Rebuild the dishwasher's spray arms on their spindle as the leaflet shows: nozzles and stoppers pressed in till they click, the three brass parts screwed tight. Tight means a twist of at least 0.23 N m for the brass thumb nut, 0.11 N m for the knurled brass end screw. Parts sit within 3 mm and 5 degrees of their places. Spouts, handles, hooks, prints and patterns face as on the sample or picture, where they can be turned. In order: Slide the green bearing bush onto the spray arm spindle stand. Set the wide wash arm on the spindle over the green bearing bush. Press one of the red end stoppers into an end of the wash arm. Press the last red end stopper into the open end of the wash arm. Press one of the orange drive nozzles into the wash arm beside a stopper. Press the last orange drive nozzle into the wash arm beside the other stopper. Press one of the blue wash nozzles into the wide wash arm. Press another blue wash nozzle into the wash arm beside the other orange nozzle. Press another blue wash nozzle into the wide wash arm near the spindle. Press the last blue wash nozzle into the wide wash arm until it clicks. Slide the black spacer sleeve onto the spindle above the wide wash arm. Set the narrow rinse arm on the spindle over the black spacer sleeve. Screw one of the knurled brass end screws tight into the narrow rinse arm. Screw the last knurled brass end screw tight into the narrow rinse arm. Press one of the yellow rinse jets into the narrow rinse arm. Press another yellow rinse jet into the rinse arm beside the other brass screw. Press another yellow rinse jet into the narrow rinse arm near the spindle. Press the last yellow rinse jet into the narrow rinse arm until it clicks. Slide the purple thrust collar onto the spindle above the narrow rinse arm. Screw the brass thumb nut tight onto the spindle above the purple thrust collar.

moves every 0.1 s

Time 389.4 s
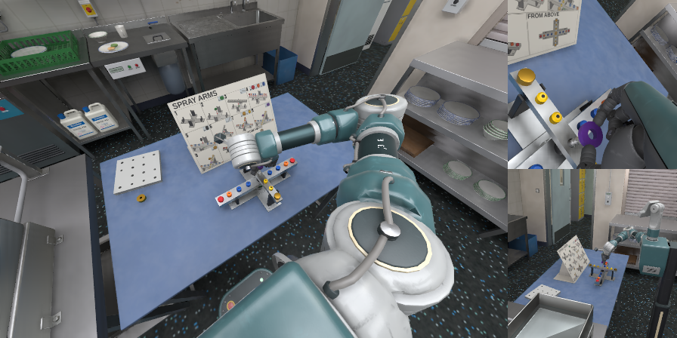C555 R504627339499600500557500582014t517526606i517565608m506545564r490542557l479541552e570566329 E465554

hold
R501507498502500500500t499502499i501495498
R502515498e501503499
R501517498502500501500e501503499
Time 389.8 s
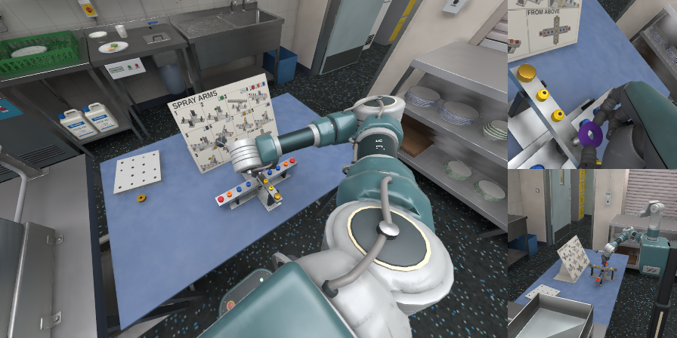C555 R505631339498600502558499582014t516526607i518565607m506545564r490542557l479541552e570566329 E465554

R500515498e500503499
R500514498
R500513498
R500512499
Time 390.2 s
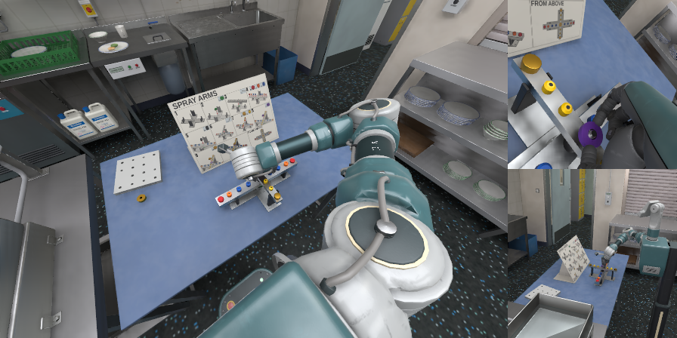C555 R505636338498600503557499582014t516526607i518565607m506545564r490542557l479541552e570568329 E465554

R500511499t500501499i501496498
R500507498t500501500i500499500
R499503498t500499500i500501500
Rt500498500i500501500
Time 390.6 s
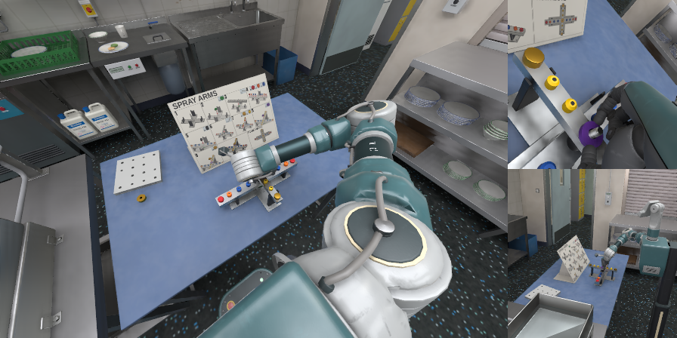C555 R505639338497600503558499582015t516526606i518567608m506545564r490542557l479541552e569570329 E465554

Rt500497500i500501500
R500500499t500497500i500502500
Rt499495501i499505500m500500502r500499501l500500501
Rt500495501m500499505r500500503l500498503
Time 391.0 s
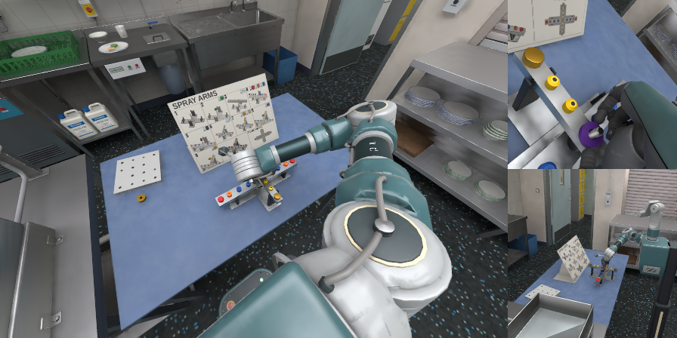C555 R505640339497600503558499582020t516522606i517570608m506545565r490542558l478541553e569570329 E465554

Rt500495501m500499507r500500504l501497503
Rt501499500r500499503l501499505
R500498499t501501500m500500504r500500502
R500490499t500502500m500500503r500500502
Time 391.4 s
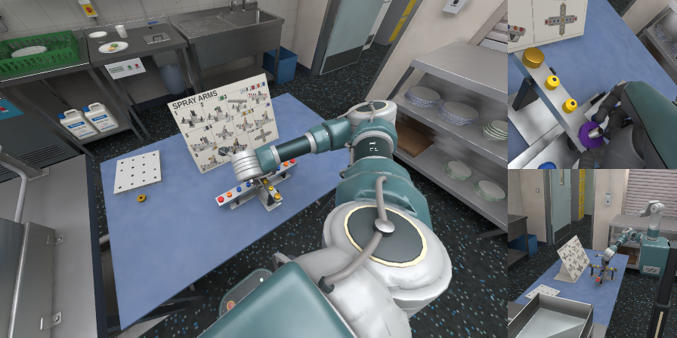C555 R505639338498600503558499582023t517520607i517572608m506544572r490542562l479539558e569570329 E465554

R500483498r500500502l500500502
R499481498r500500502
R500484498r500500502
R499482499
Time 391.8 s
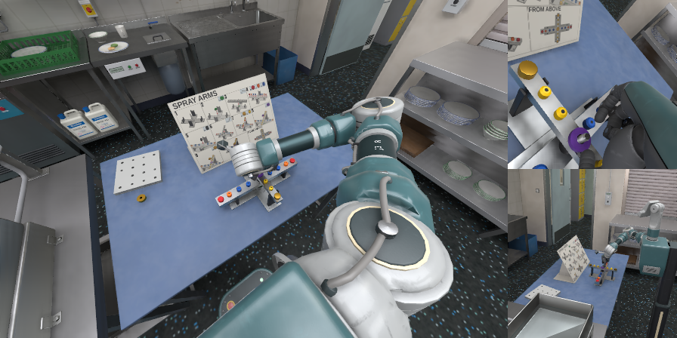C555 R505632338497600503558499582022t516521607i517572608m506544574r490542565l479539559e570567329 E465554

R499479499r500499501
R500480499r500499501
R500485498
R500492498
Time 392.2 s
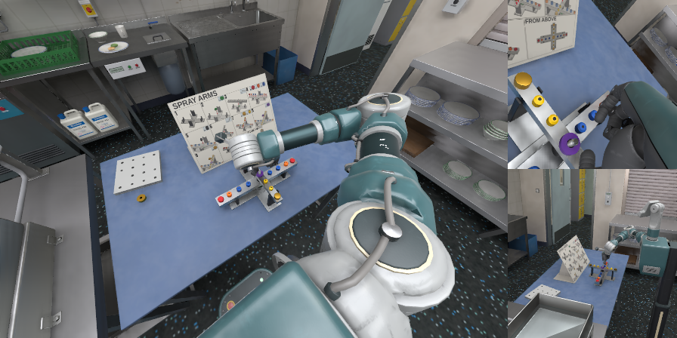C555 R505625339498600503557499582022t516521607i517572608m506544574r490541566l479539559e571565329 E465554

hold
hold
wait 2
Rt501498504i500504506m500500505
Rt501490513i501514515m499505523
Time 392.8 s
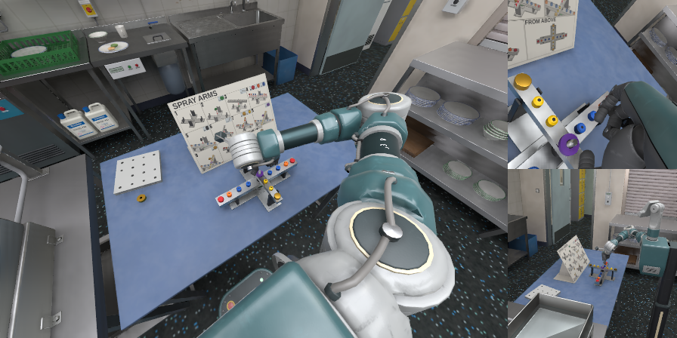C555 R505625339498600503557499582024t517520609i516575612m506543577r490541566l479539559e571564329 E465554

Rt501478516i503525516m498528544
Rt500471511i504525509m499552543
Rt500478504i506517502m500555526
Rt498489500m502534506
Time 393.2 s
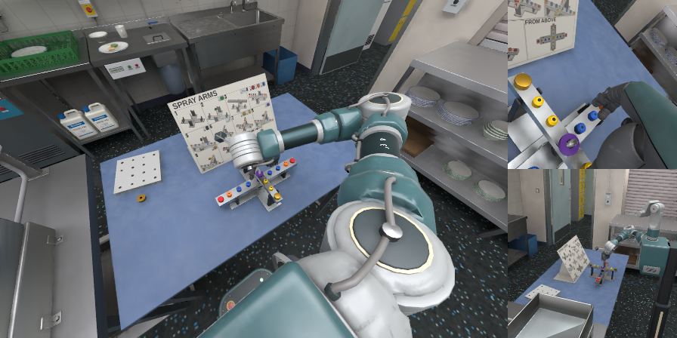C555 R505625339498600503557499582096t517490624i522604625m505597626r490541566l479539559e571564329 E465554

Rt498496499i503503499m502516500
hold
R498499498t499502501i501498501m501496501
R491498497500499500500t500508501i500494500m500488500
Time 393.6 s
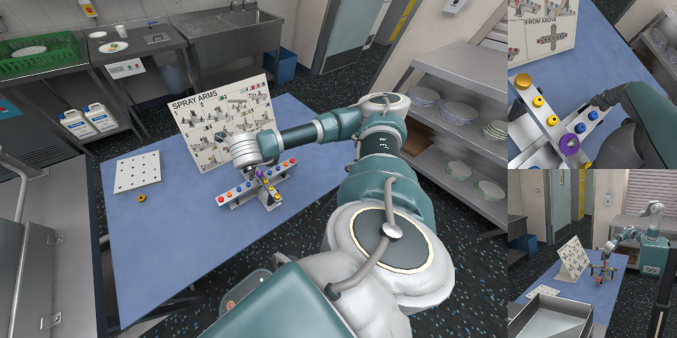C555 R505625338498600503557499582096t515488623i523602626m507604625r490541566l479539559e571564329 E465554

R480498497500497500500t500514501i500490500
R465501495500494500500t500513501i500490500m500489500e468499515
R454505493500491499500i500490499m500488500e454493519
R447508492500490499500i500489500m500488500e444486519
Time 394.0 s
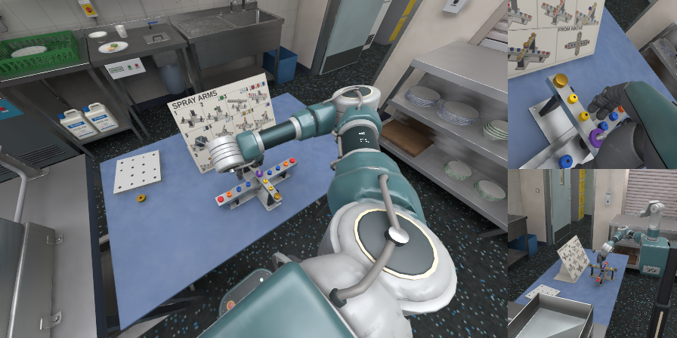C555 R492625337498600502551499586070t515504626i523590626m506588626r490541566l479539559e558564335 E465554

R445510492500490500500t500502498i500489500m500489500e443480516
R446511492500490500500t500507499i500495500m500495500e442485510
R446512492500490500500t500509500i500495500m500496500e447497505
R446512492500490501500t500505500i500499500m500499500e450506500
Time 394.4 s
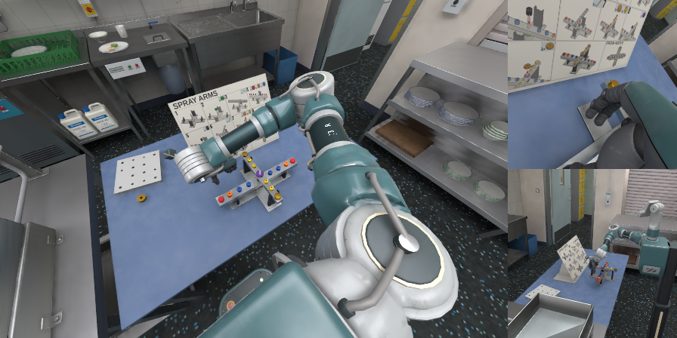C555 R467631334498600502536499593053t515511625i523579625m506578625r490541566l479539559e534559339 E465554

R446513492500490501500t500502500i500496500m500496500l500500499e452508497
R445512492500490500500i500498500m500499500l500501500
R445513491500490500500t500504500
R445512492500490500500t500503500i500499500
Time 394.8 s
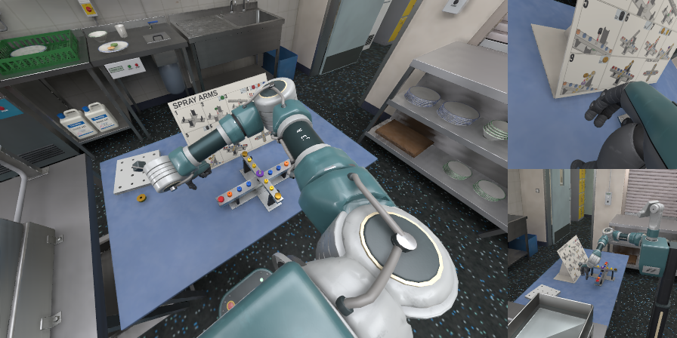C555 R444636330498600501522499597048t515514625i523577625m506576625r490541566l478540559e513562337 E465554

R445513492500489500500t500507499i500497499m500498499r500500498l501500498
R445513492500489501500t500501500i501500500m500501500r500500501l500499500
R446513492500490501500t500501500i500501500e462515482
R446512492500490500500r500500501l500500501e462515479
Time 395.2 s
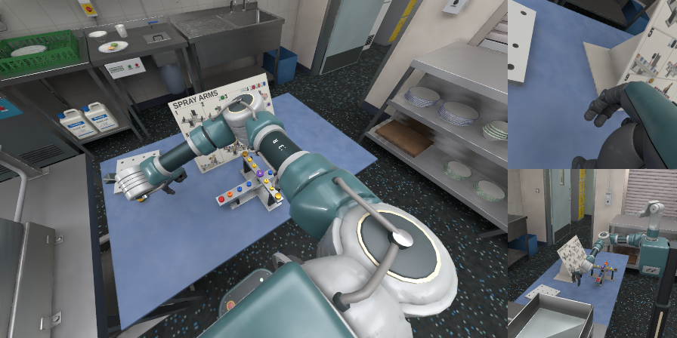C555 R421642328499600500508500600046t515516624i524576625m506577625r490540566l478539559e496566331 E465554

R445512492500490500500i500501500e462514476
R445512492500490501500
R445513492500490501500e465518470
R447512493500490501500e467526466
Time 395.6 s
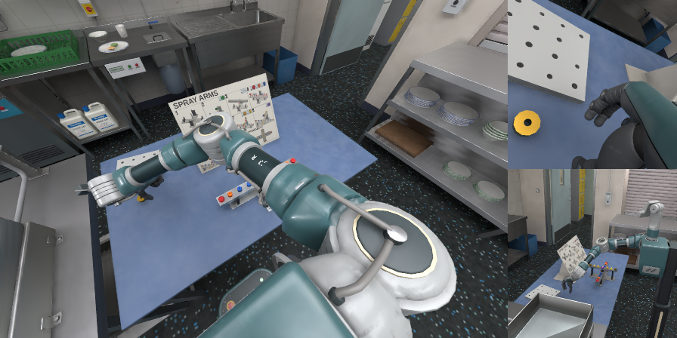C555 R398648324499600499493501600046t515516624i524577625m506577625r490541566l479539559e480572319 E465554

R452512493500490500500e472531463
R463509494501492500500e478524467
R475507496501495501500e483514475
R488503498501498501500
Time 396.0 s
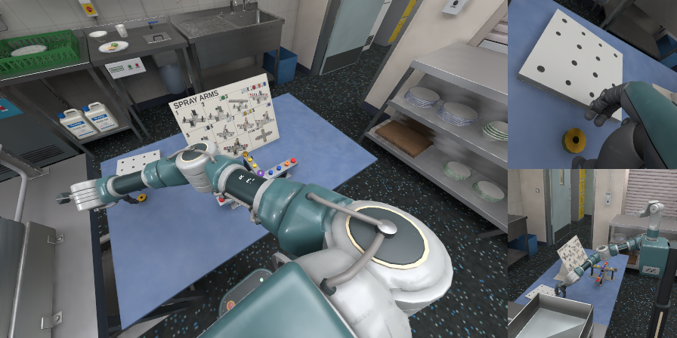C555 R384651323499600499484501599046t515516624i524577625m506577625r490541566l479539559e471581306 E465554

R497501500
hold
hold
hold
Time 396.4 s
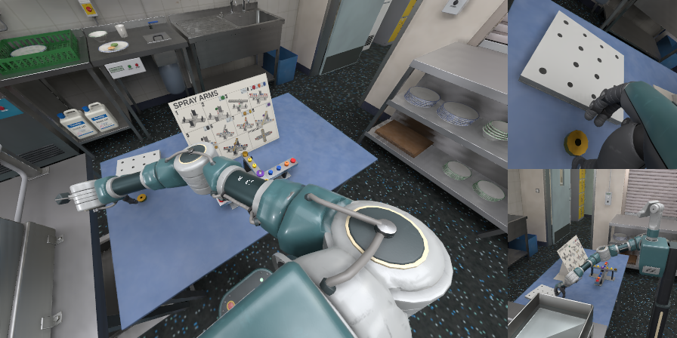C555 R384651323499600500483500599046t515516624i524577625m506577625r490541566l479539559e470582305 E465554

hold
hold
R502499500
hold
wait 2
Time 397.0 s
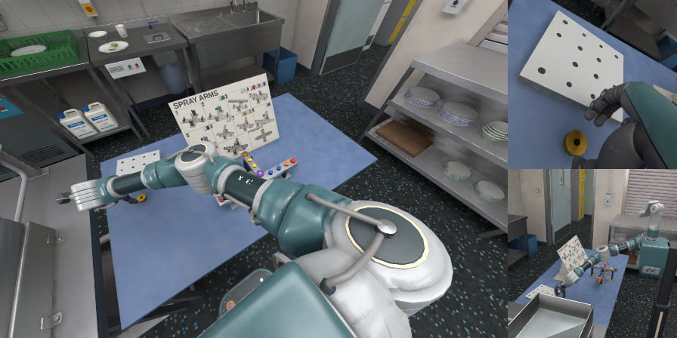C555 R384651323499600500483500599046t515516624i524577625m506577625r490541566l479539559e470582306 E465554

R500507499
R500514499
R501517498
R501515499t500503500i500497500m500497500
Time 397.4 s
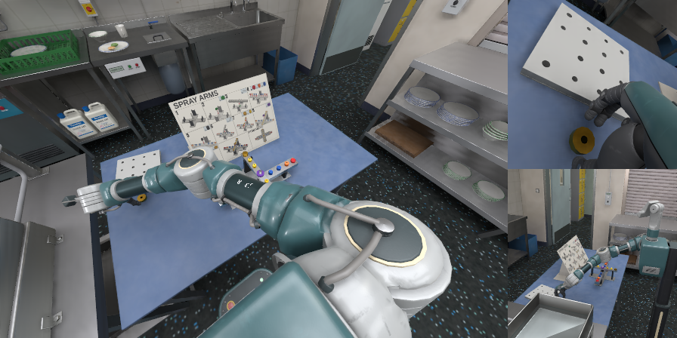C555 R384657323499600500484500599046t515516624i524577625m506577625r490541566l479539559e470584304 E465554

R501510499t500505500i500495500m500495500
Rt500505500i500495500m500495500
R501500499t500505500i500495500m500495500
Rt500504500i500495500m500495500
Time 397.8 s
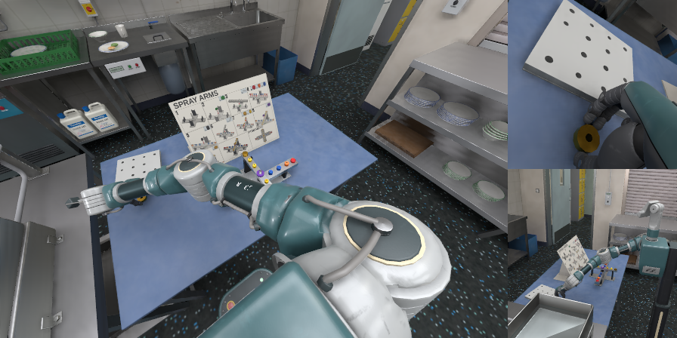C555 R384659323499600500483500599034t515522625i524571625m506571625r490541566l479539559e469585302 E465554

Rt500504500i500495500m500495500
Rt500504500i500495500m500495500
Rt499500500i500495500m500495500
Rt500504499i500499499m500498499
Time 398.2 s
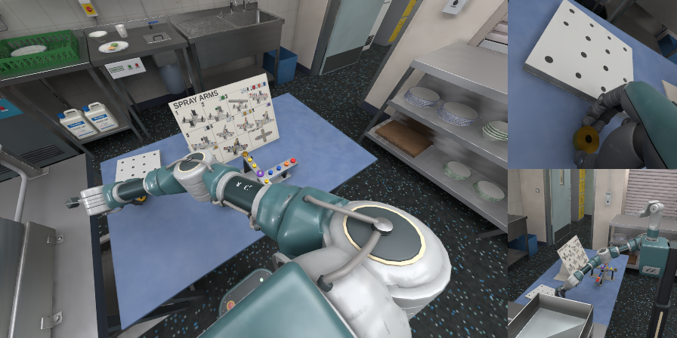C555 R384659323499600500484500599029t515523625i524566626m506566626r490541566l479539559e469585302 E465554

Rt501511497i499497499m500497498r500500498l500500498
Rt502519495i499495498m500495497r500500497l501500497
Rt501518495i499493498m500492497r500500497
R501496499i499491498r500500497l501501497
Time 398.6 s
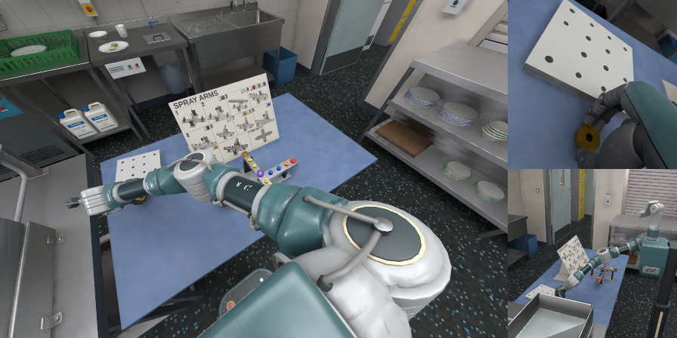C555 R384659323499600500484500599026t516526624i524567625m507567625r490540563l479539557e469585302 E465554

R501491499t501516496m499491497r500500497
R501484500r500500497l500500498
R503480499r500500497l500500498
R513480500499501500500
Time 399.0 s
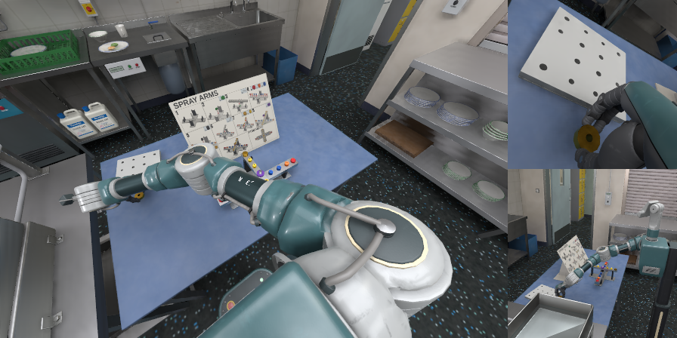C555 R385652323499600500484500599026t516526624i524566625m506567625r490540559l479540554e470582305 E465554

R526482503499503500500r500501497l500501498
R540484505500505500500
R549485506500506500500e538498534
R554487505500507500500r499501499l500501499
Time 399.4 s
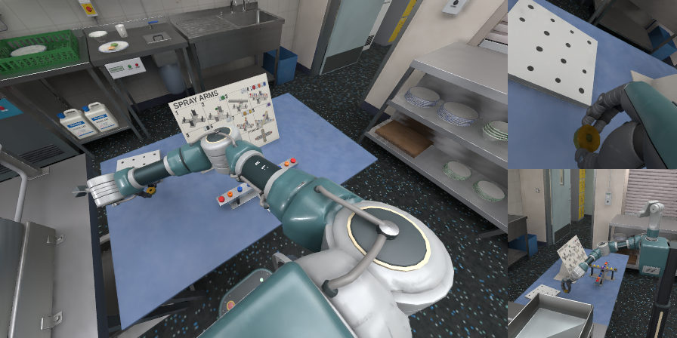C555 R402646325498600500491500600026t516526624i524566625m506567625r490541557l478541552e482580318 E465554

R555487505500507500500
R554487505500507499500
R554488506500507499500r500501499
R554487506500507499500e542489521
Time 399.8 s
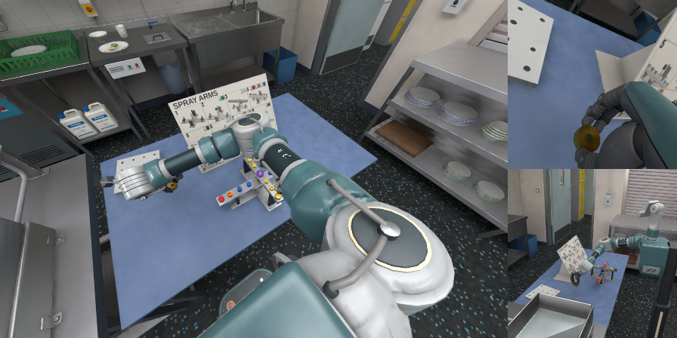C555 R424641328498600500501500600026t516526624i524566625m506567625r490542556l478542551e500578329 E465554

R554487505499506499500e541483519
R554487505499507499500e542484516
R554488505500507499500
R554488505500507499500
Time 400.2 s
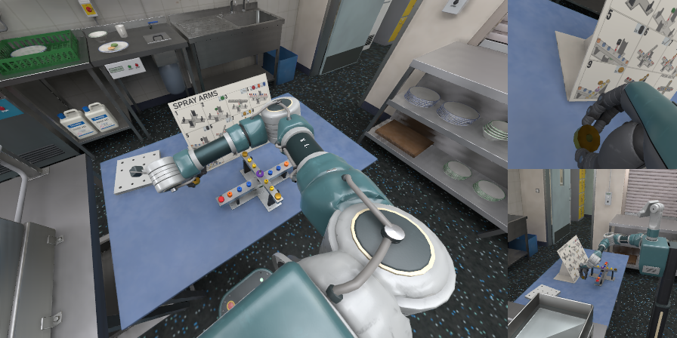C555 R443636330498600500509500600025t516526624i524566625m506567625r490543556l478542551e518572336 E465554

R553487506500507499500e546481509
R553487506500507500500e546478506
R553487505500506499500
R553487504500506499500
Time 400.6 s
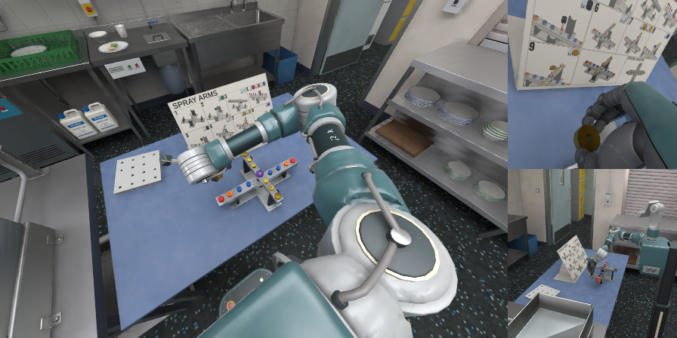C555 R468630334498600500519500598025t516526624i524566625m506567625r490543556l478542551e537565338 E465554

R553486505500507499500
R553486506500507500500
R552486506500507500500
R550488505500506499500
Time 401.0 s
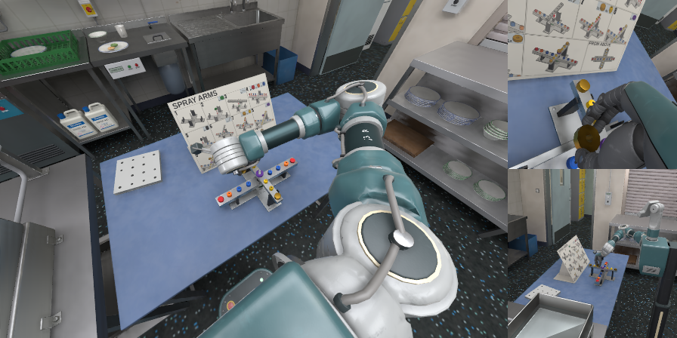C555 R490624337498600501529500596025t516526624i524566625m506567625r490543556l478542551e559561334 E465554

R546489504500506499500
R536492503500505499500
R525494503500503500500t500516496
R512497501
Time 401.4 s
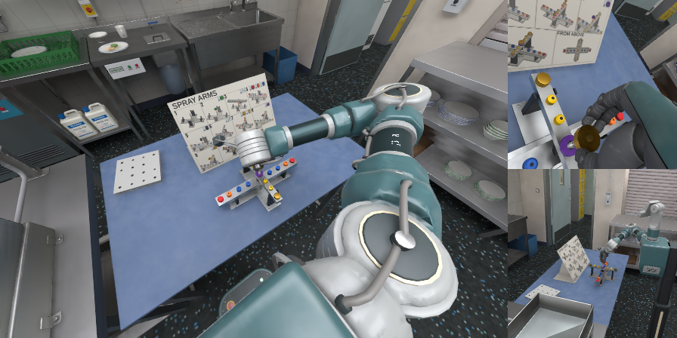C555 R504622339498600501534500594025t515526624i524566625m506567625r490543556l478542551e575558327 E465554

hold
R499500498500500499500
hold
R500501499
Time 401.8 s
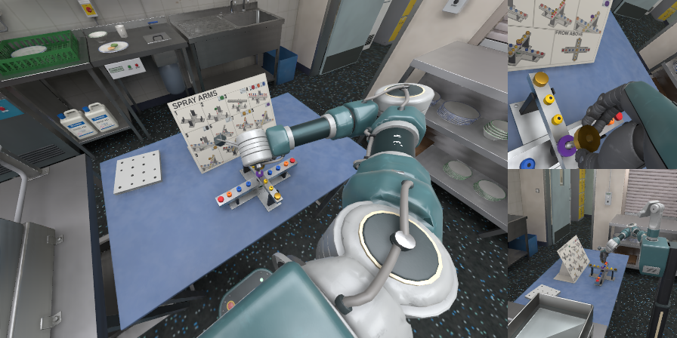C555 R504622339499600500534500594026t515526624i524566625m506567625r490543556l478542551e576558326 E465554

R500506499501500501500
R499511498502500502500
R499513498
R499512498
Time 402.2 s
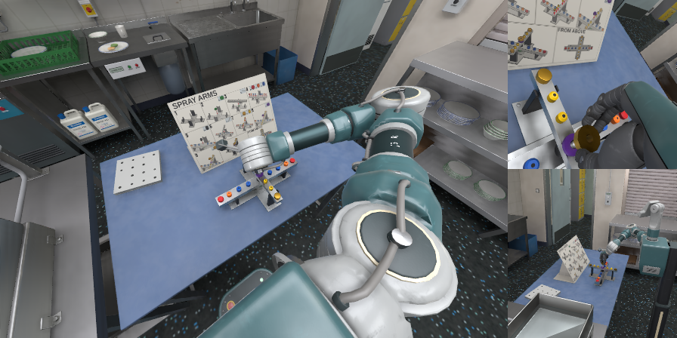C555 R504626339497600502534499594026t515526624i524566625m506567625r490543556l478542551e576560326 E465554

R500510499501500500500
R500508499
R500507498
R500507498
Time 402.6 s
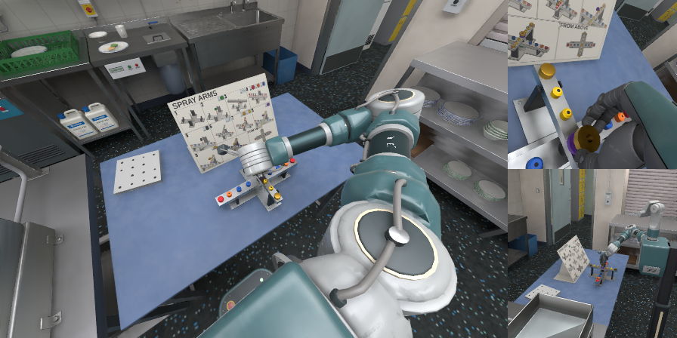C555 R504630339497600503534499594026t515526624i524566625m506567625r490543556l478542551e575561327 E465554

hold
R500501499
hold
hold
R500500499500516500500
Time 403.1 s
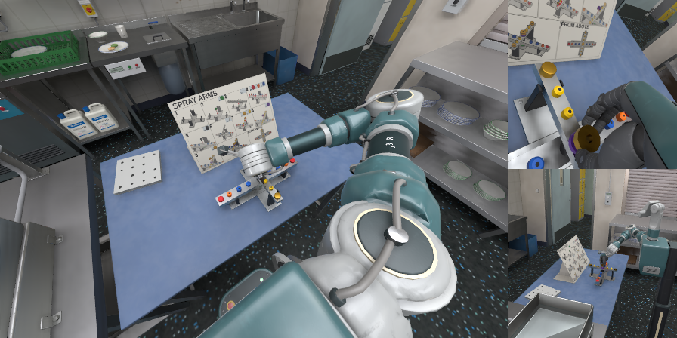C555 R504631339497600503534498594025t515526624i524566625m506566625r490543556l478542551e575562327 E465554

R499500499500533500500e472505515
R499501499500546500500
R499501498500552500500e462496517
R499500498500556500500e462482516
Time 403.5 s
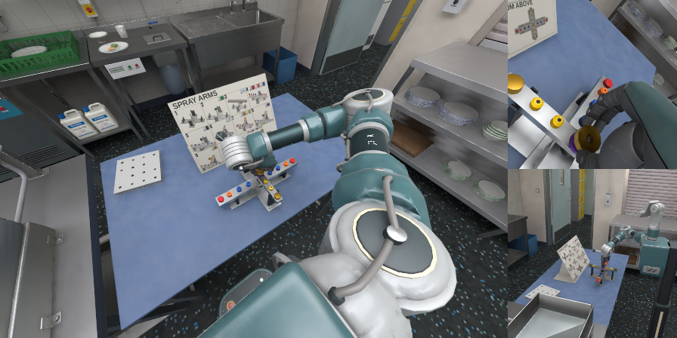C555 R504631339498600504580499559025t514526624i524565625m506567625r490543556l478542551e562563333 E465554

R499500498500557499500e467474513
R499500499500557499500e475474509
R499500499500557500500e487484505
R499500499500557501500t503516496i498493498
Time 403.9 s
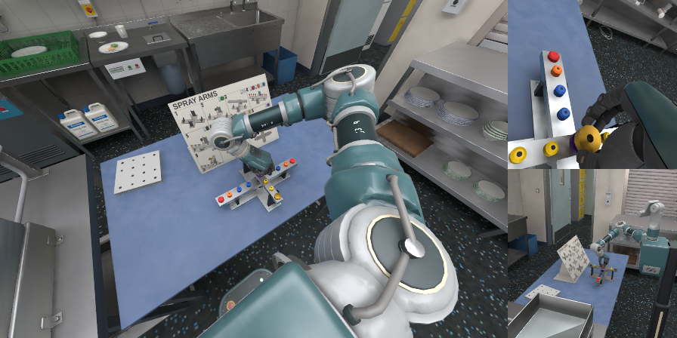C555 R505631339502600503598498483025t514526624i524565625m506567625r490543556l478542551e552554337 E465554

R499500499500557501500
R499500499500557501500
R499500499500557501500e520504494
R499500500500556500500
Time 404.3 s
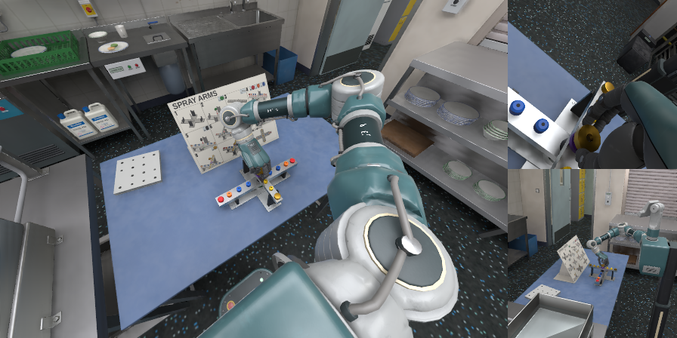C555 R504631339504600500555498416026t515526624i523566625m506567625r490543556l478542551e557556335 E465554

R499500500500556500500
R499500500501556501500
R500500500501556501500
R500500500501557501500i498490497
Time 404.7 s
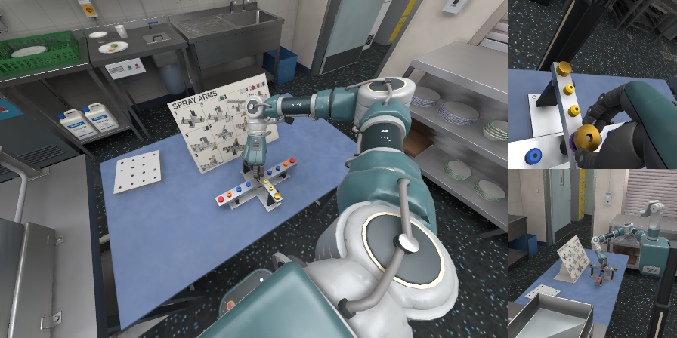C555 R504631339504600498478498402026t516527624i524567625m506567625r490543556l478542551e571557329 E465554

R500501500500557501500
R500501500501556501500
R500500500501555500500
R501501500501553500500
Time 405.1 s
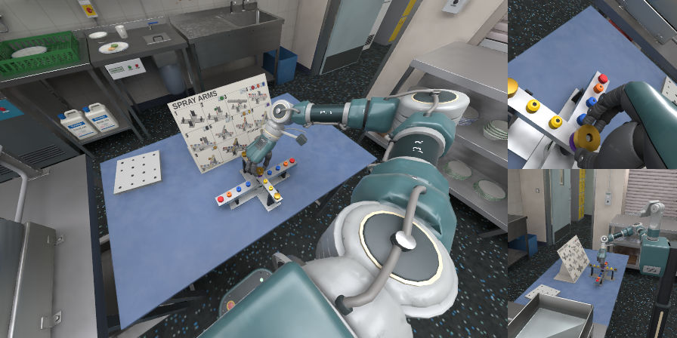C555 R504631339501600496414499448025t516526624i523567625m506567625r490543556l478542551e588557318 E465554

R501501500501550500500
R501501499501543500500
R501501499501535501500t499515496i499491497m501493497
R500501498501523501500t499507498i500496499m500496499
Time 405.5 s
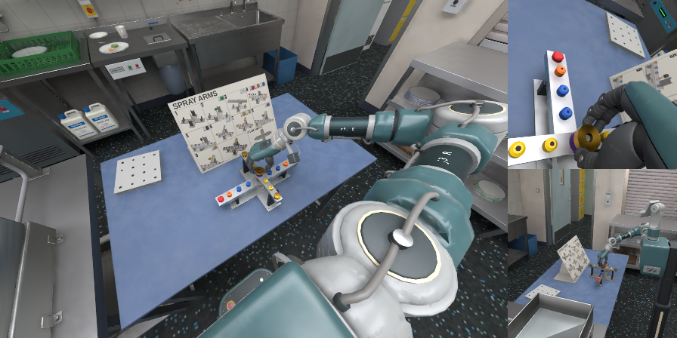C555 R504631339498600496400499509025t516526624i523567625m506567625r490543556l478542551e598556308 E465554

R499500498501512500500t501500500i500501500m499500500
R498500498501505500500t501499500m499501500
Rt501499500i499502500m500502500
Rt500499500i500502500m500502500
